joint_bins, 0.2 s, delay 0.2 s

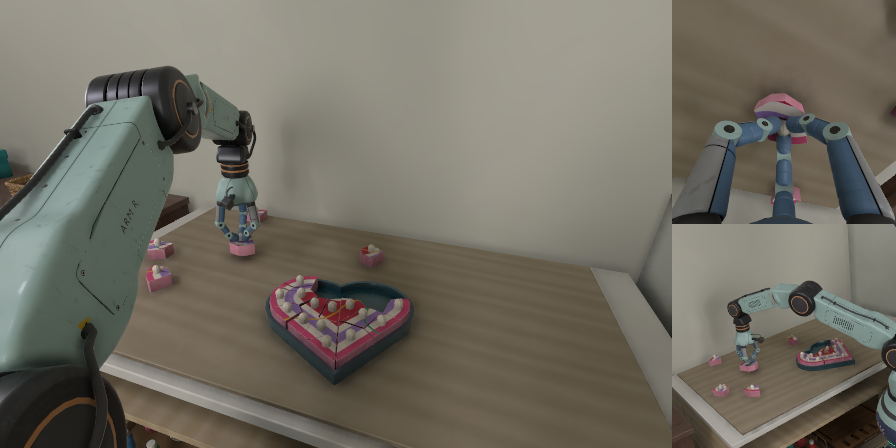R joints 53 53 49 10 72 -64, 391 -530 59, 0 1 -100, 99 15 1, 8, tips 0 -12 144, 10 6 143, -11 6 144. Torso joints 163. Base. Camera -280 -14 452, 55 -73 -40, -79 -61 2

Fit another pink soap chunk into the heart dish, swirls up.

141 109 161 130 118 126 0 128 128 128 128 128 128 128 128 128 128 128 128 128
